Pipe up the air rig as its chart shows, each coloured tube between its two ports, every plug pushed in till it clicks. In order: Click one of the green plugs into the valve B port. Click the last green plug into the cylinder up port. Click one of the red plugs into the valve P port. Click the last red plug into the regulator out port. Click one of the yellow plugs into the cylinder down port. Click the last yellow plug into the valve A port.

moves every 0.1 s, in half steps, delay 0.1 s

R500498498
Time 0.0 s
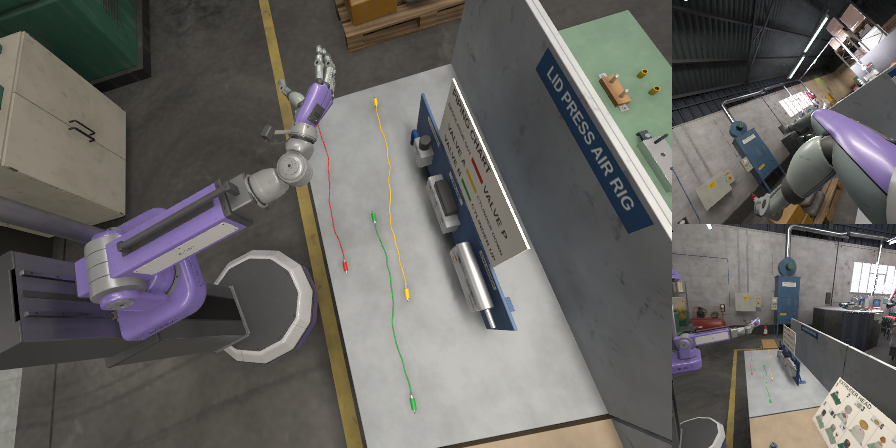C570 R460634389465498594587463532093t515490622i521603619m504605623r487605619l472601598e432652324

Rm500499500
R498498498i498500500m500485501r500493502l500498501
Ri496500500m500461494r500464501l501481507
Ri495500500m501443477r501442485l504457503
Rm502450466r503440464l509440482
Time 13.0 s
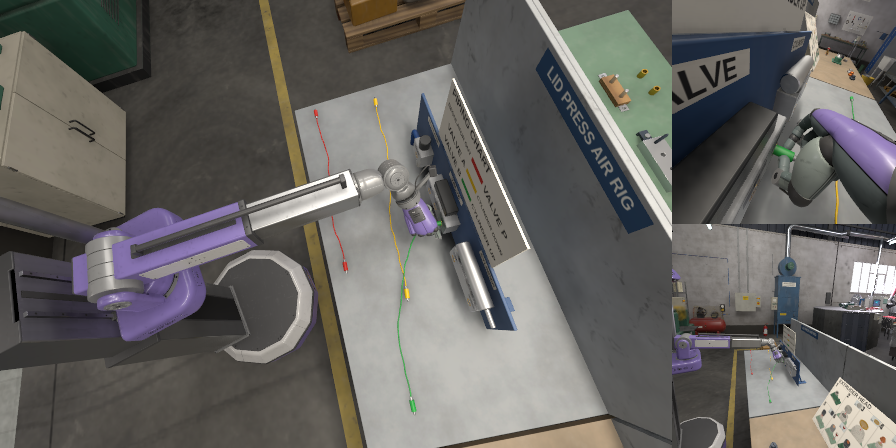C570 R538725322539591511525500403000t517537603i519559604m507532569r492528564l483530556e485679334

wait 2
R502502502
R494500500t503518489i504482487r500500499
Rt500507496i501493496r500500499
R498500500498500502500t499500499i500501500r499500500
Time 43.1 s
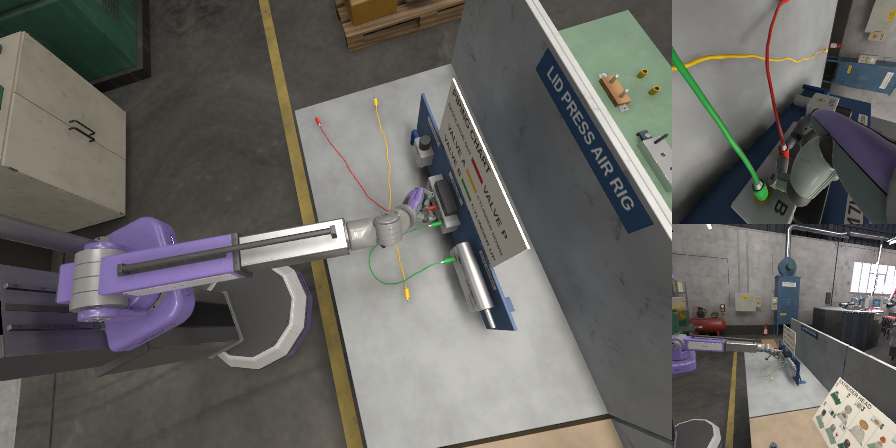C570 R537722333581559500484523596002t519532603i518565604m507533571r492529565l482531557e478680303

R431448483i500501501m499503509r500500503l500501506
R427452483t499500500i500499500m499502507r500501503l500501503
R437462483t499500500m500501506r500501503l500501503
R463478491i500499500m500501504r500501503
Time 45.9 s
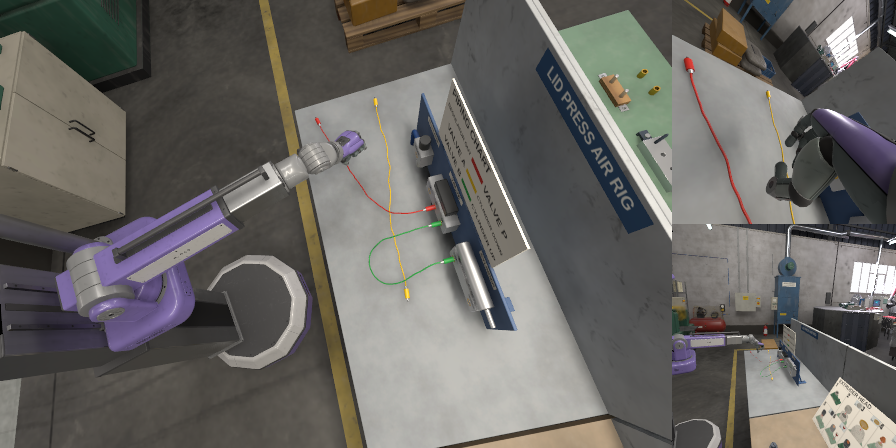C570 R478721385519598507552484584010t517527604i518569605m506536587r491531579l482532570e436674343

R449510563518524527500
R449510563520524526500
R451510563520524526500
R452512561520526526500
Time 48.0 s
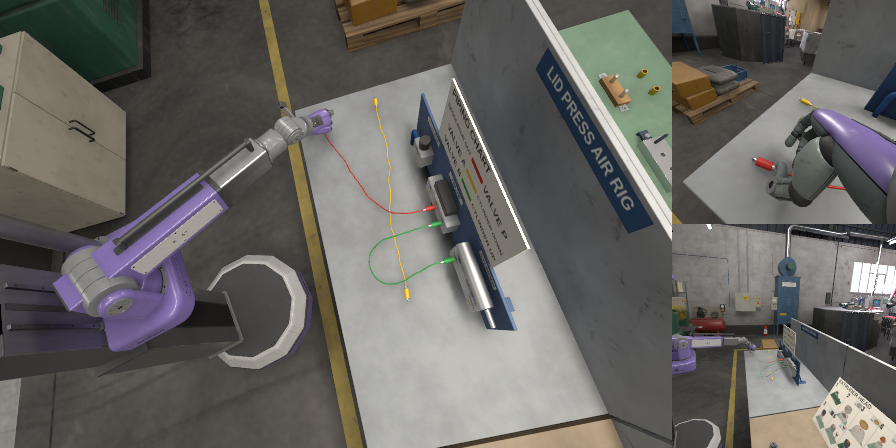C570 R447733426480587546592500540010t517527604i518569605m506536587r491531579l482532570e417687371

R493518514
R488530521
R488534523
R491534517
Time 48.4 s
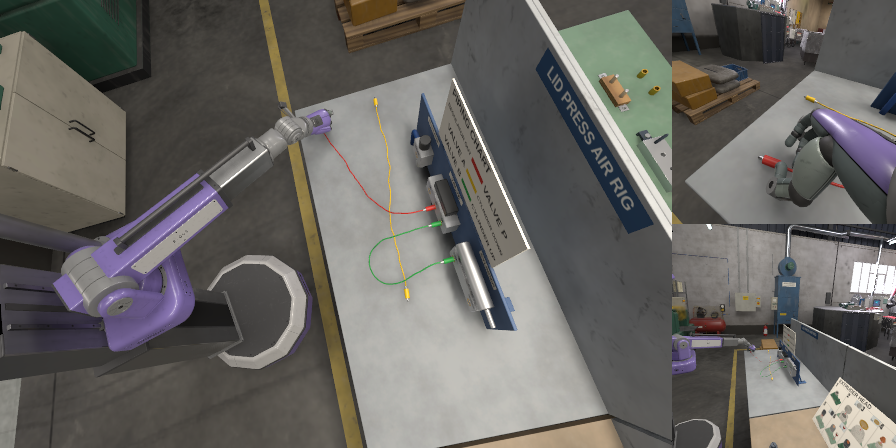C570 R446738430480587546592500540010t517527604i518569605m506536587r491531578l482532570e416690373

R493528508
R498520502
R498514500t500501501i500498500
R500508498t500505500i500495499
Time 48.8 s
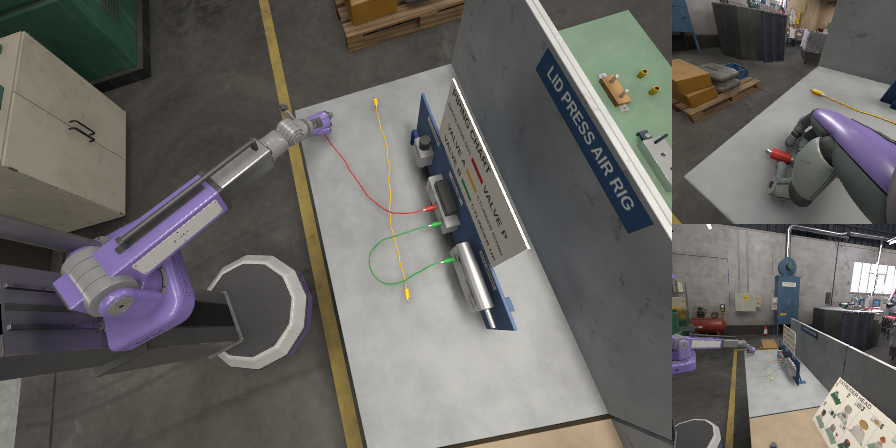C570 R445744432480587546592500540010t517527604i518569605m506536587r491531578l482532570e415696376

R500504496
R498504498i500496500
R498504498i501496500
Ri501496500
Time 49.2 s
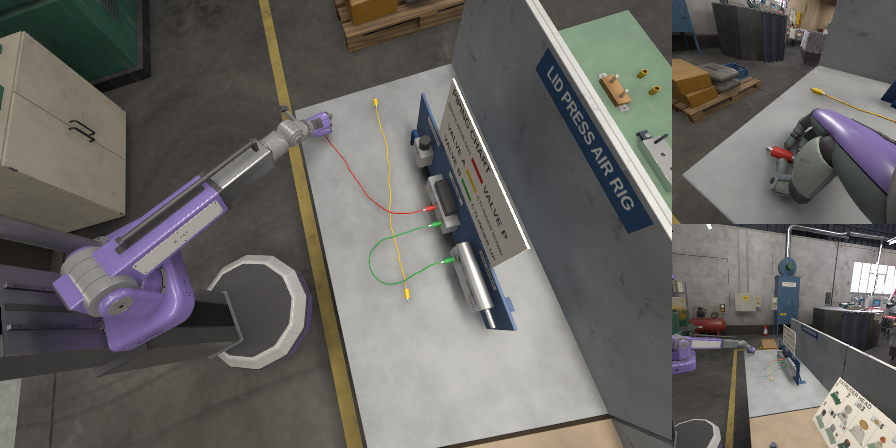C570 R445744432480587546592500540002t518532603i518563604m506536587r491531578l482532570e415697376

R500504498t500502501i501496500
Rt499503501i500496500
Rt499500501i499500500
Rt500508497i501492496m500500498r500499497l501500499
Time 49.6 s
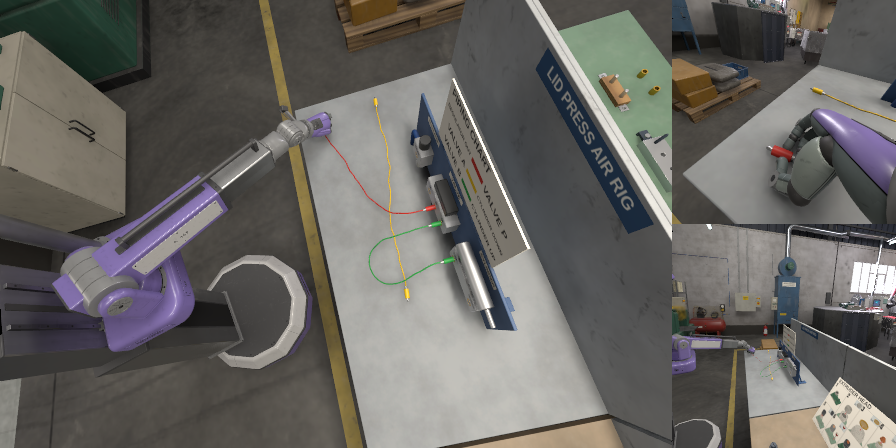C570 R445744432480587546592500540000t518533604i519559604m506536587r491531578l482532570e415697376

Rt501515492i503486490m500498496r500499496l501499496
Rt502520489i504482487m500498496r500499496l502499496
Rt501520489i504482487m500498496r500499496l502500496
Rm500498496r500499496l502500496
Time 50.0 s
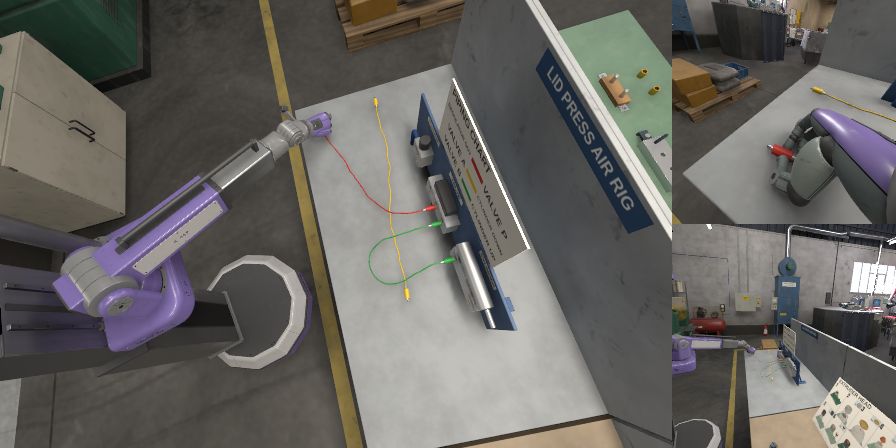C570 R445745432480587546592500540000t519535603i519558603m506534583r491530575l483531566e415697376

Rm500499496r500499496l501499496
Rt501519488m500499496r500499496l501499496
R500498498t502523484i505479483m500499496r500499496l500499496
R502490498502502500500m500499496r500499496
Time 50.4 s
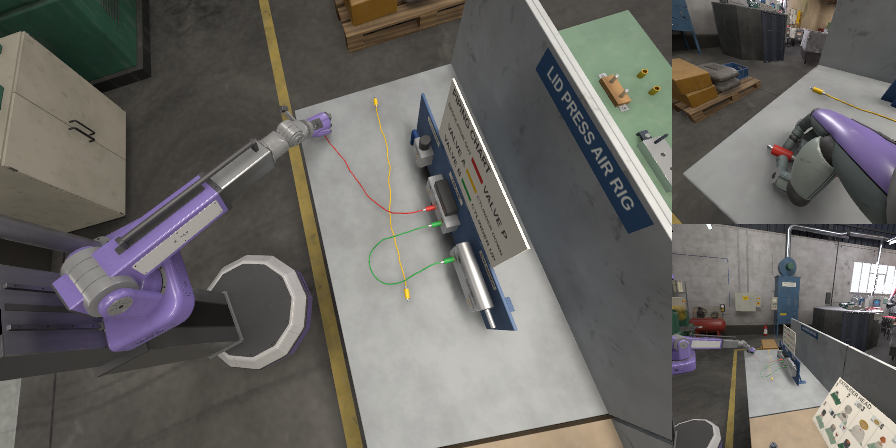C570 R445744432480587546592500540000t519536604i519558603m507533578r492529571l484530561e415697376

R504472494502510502500t502523483m500499496r500499496l500500498
R511450487504520504500t502520486i504482487m500499496r500500496l500501498
R520446477504528506500t502516489i503486491m500499496r500500496l500500498
R533456466505534508500t501512492i502490494m500500496r500500496l500500498
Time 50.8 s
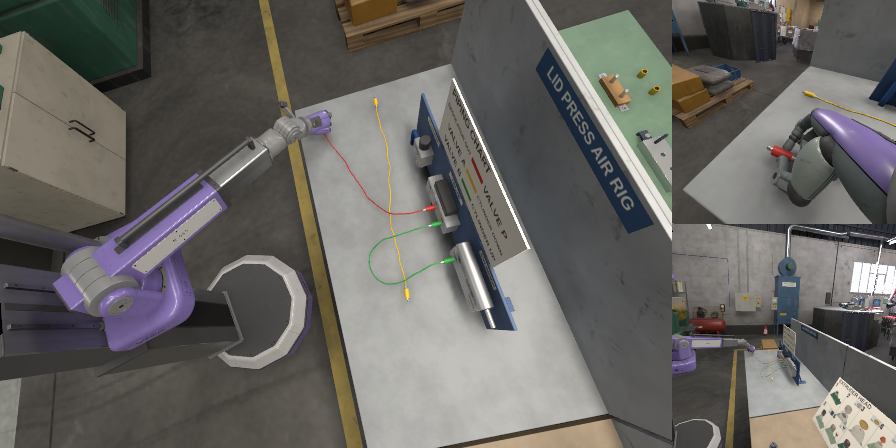C570 R447738431482585549595502531000t518536605i519557603m507531573r492528566l483531557e414693376

R543472459505538510500t501512491i502489493r500500496
R549482453505538510500m500501498l501501500
R552486452505538508500t502514490i502487491
R552490450505538508500t503516488i502485489m500501500r500501499l501500502
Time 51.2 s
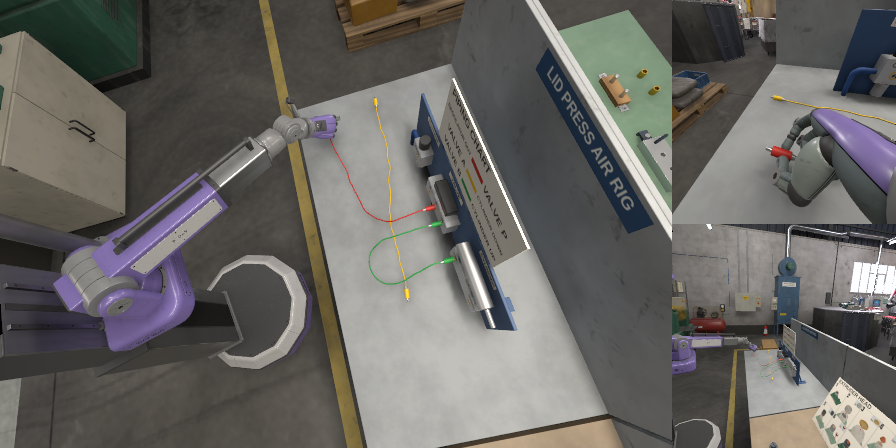C570 R456733423490582556599508506000t517536605i521558604m507532569r492528563l483531555e416687372

R552490450505540508500t503518486i502483487
R552490452503540510500t503521484i504481485
R552488452503538510500t503523482i505480484
R554488450505538508500t503524481i505479483l500500501
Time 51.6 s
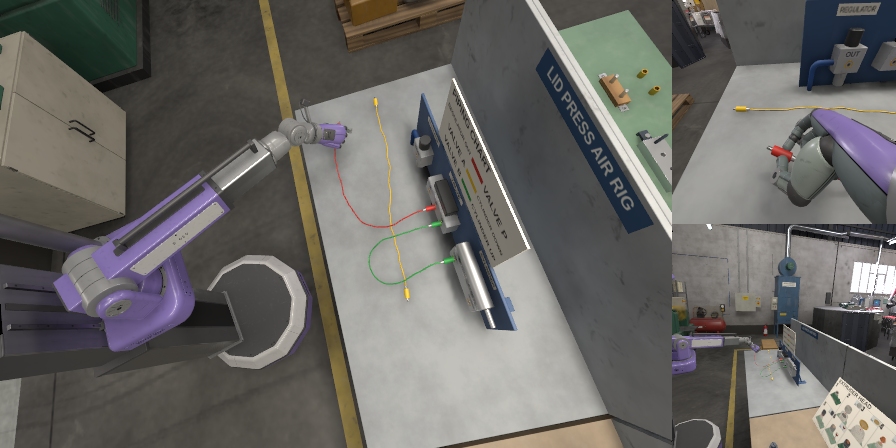C570 R467731413500580560597516479000t518536605i519557603m507532570r492529564l484531556e421685368

R552488450505538508500
R552490450505538510500
R552490452503538510500
R551490454503538508500t503522482i504481485
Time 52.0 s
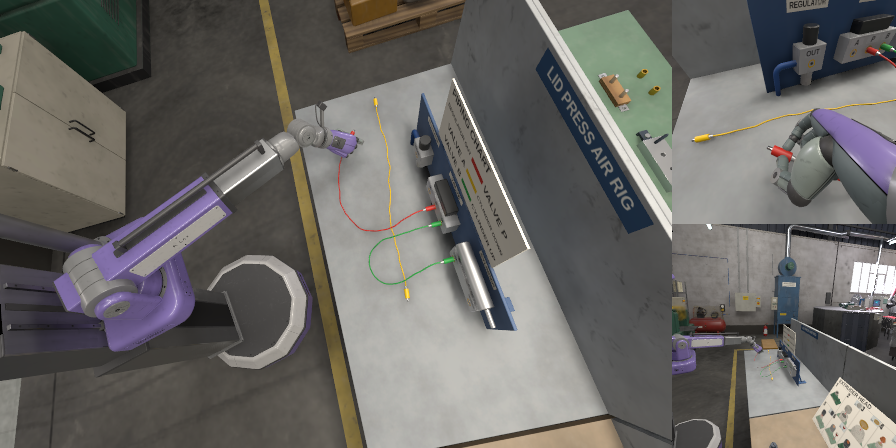C570 R478729403510578562587523456000t518536605i519557603m507532570r492529564l483531556e428683366

R554488452503538508500t503518485i504484489m500500499r500500498l501500500
R552488452505538508500t502516487i503486491
R552488452505538510500t501512491i502489494
R552488452505538510500t501511491i502490494
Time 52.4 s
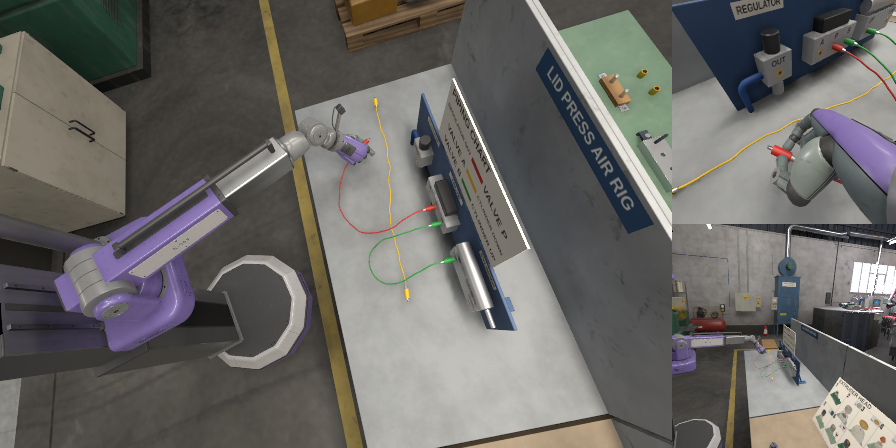C570 R489727394522577560570530435000t519537605i519558603m507532569r492529563l483531555e436680364

R551490454503538508500l500500501
R553490454503538508500i502489493m501500500
R553488454505538510500t501512491i503487492r499500499
R557488454505538510500t500510493i502488493
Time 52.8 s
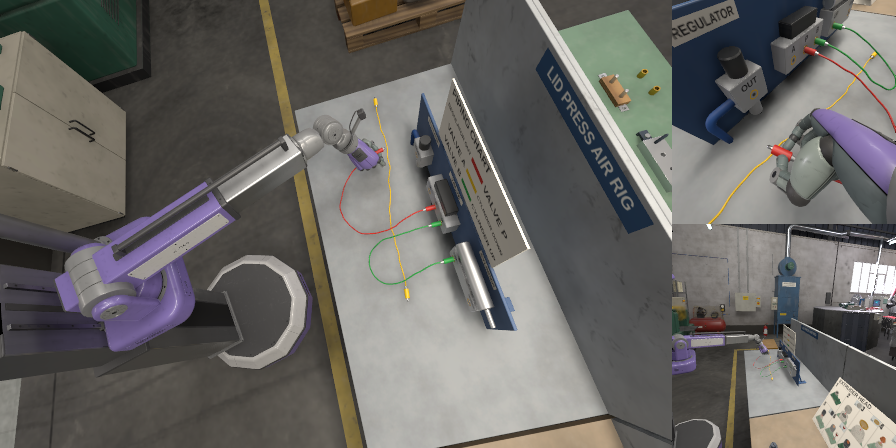C570 R501726385532577555548537420000t519537604i519559604m507532569r492529563l483531556e446677363

R563492460503536508500t501512492i503487492m499500500l501500501
R572496473503532508500i501488492
R567498485504524506500t501511492i498489493
R552498496502514504500t501513491i503488493
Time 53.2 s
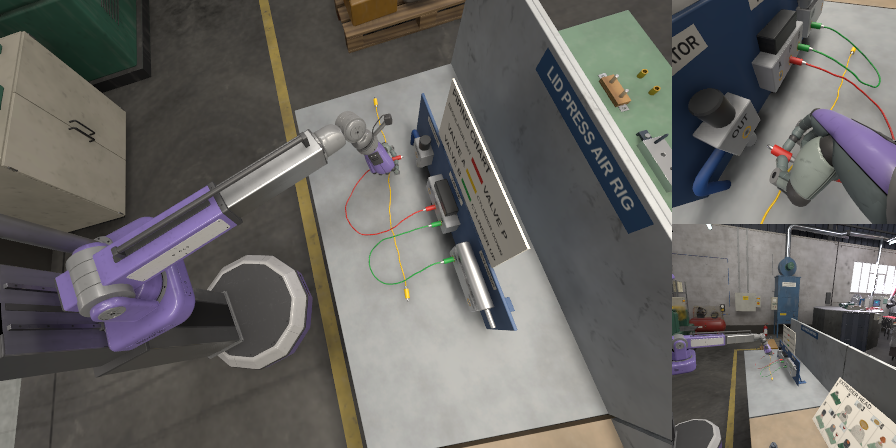C570 R515725378539578549525542413000t519536604i519558604m507532569r492529563l483531556e461674363

R532496498500506500500t500512492i502489493
Rt501511492
hold
hold
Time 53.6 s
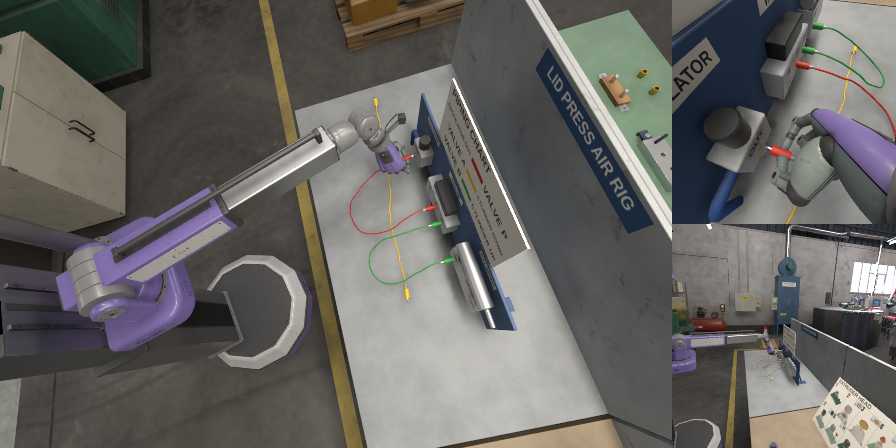C570 R521724378541578547521542412000t519536604i523558604m507532569r492529563l483531556e470674365

hold
hold
hold
R498498498499500510500
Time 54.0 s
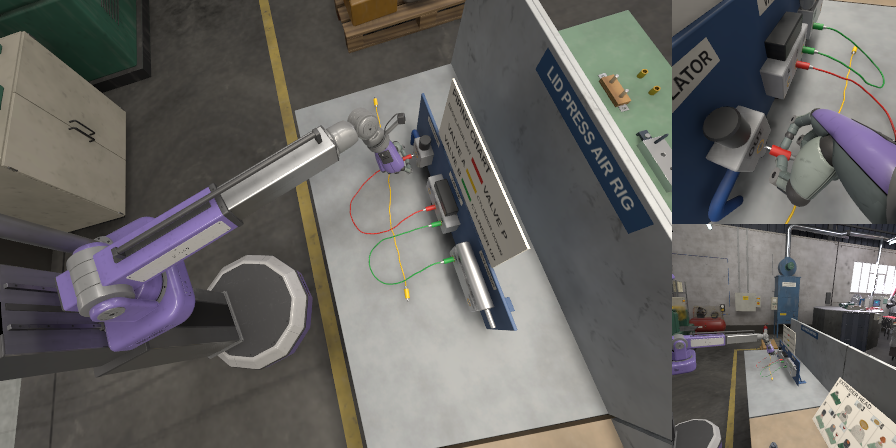C570 R520724378541578547521542412000t519536605i523558604m507532569r492529563l483531556e469674365

R500496500497498520500
R500494500494496524500
R500494500494496524500
R498496498497498516500
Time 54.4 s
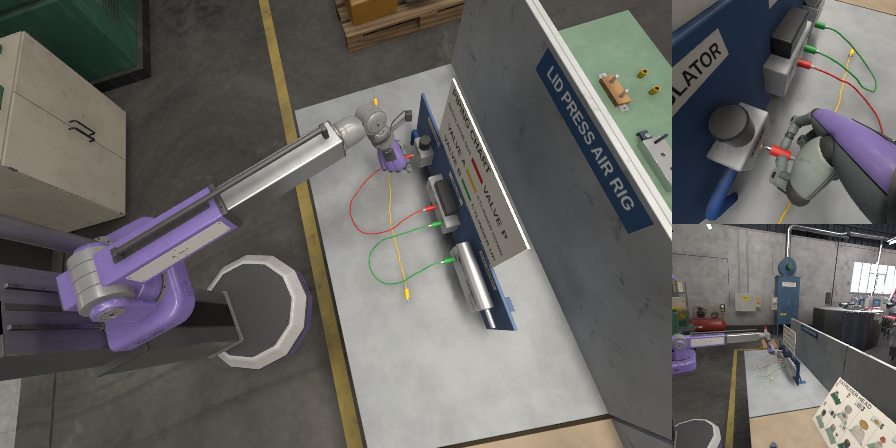C570 R520724378532583546518542411000t519536605i523558604m507532569r492529563l483531556e474671366

hold
hold
hold
R500498496t502512492i498489493
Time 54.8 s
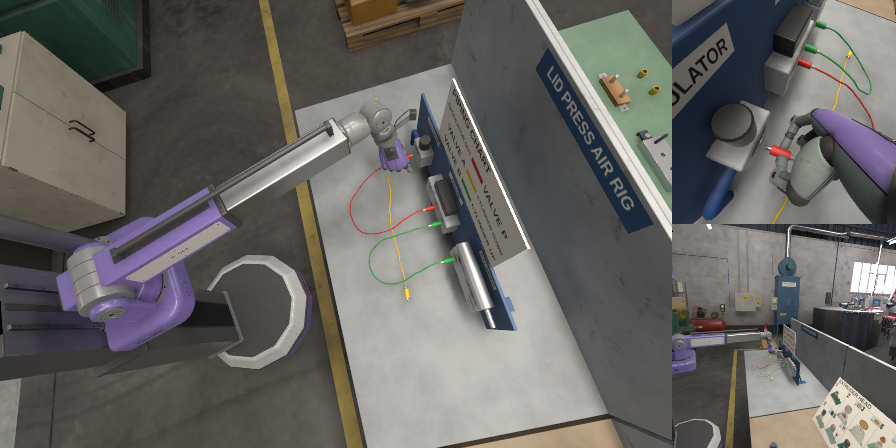C570 R520724378526586545515542411000t519536605i523558604m507532569r492529563l483531556e478670367

R504498496
R506498498500498500500
R508496499i501490494
R508496499
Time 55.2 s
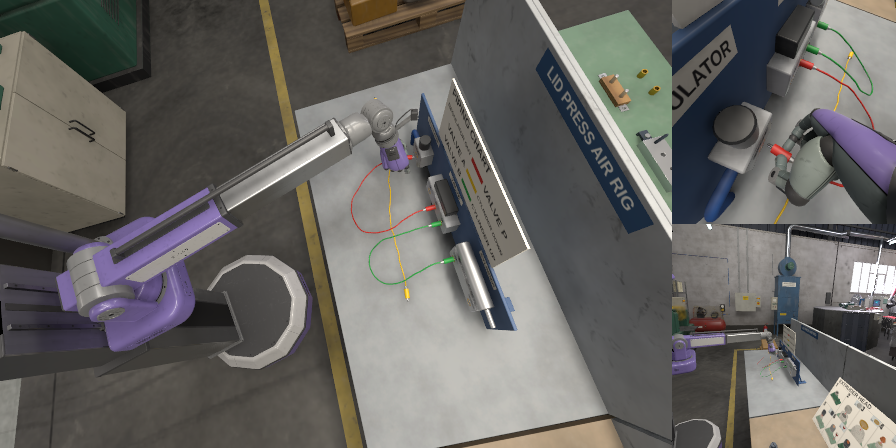C570 R521724378525586545516542411000t521536604i519558604m507532569r492529563l483531556e478670366

R510496501
R510498501
R510498501
R510500501t501514490i503488492
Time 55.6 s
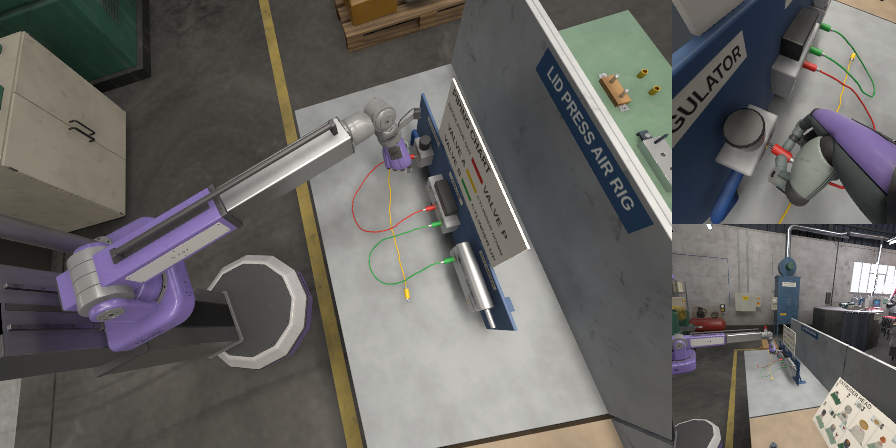C570 R522724378525586545516542411000t520536604i519558604m507532569r492529563l483531556e480670367

R514502503t501516489i503485491
R516502503t502518487i504484489
R516502503t501520486i505481485
R516504503t502522484i505479483
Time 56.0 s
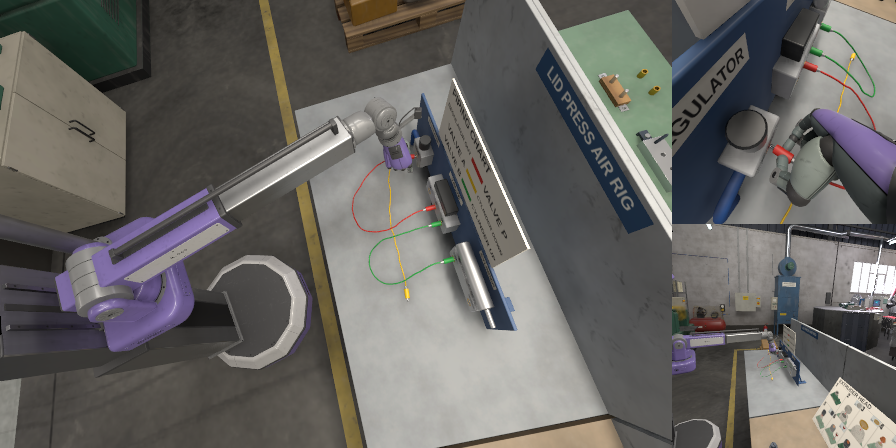C570 R523724378525586545516542411000t519536604i519558603m507532569r492529563l483531556e481670367

Rt503523483i506478482
hold
hold
R506502502
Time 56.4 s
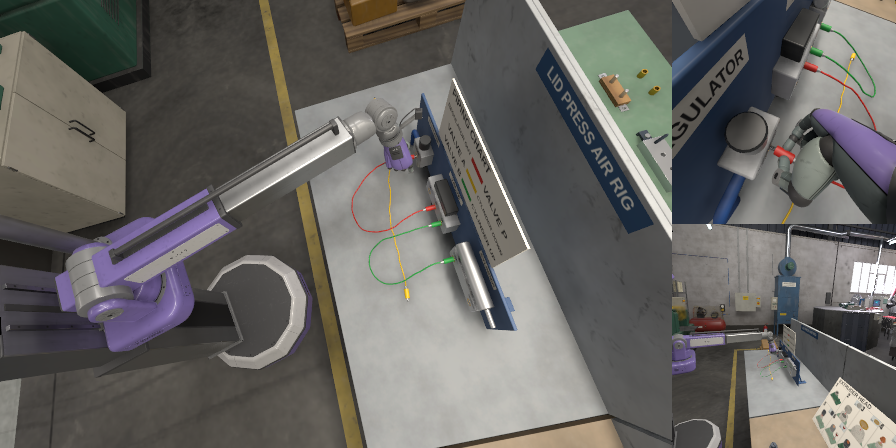C570 R523724378526586545515542411000t516537604i519558603m507532569r492529563l483531556e482670367

R498500500
R492500499
R488498497
R482498495t503523481
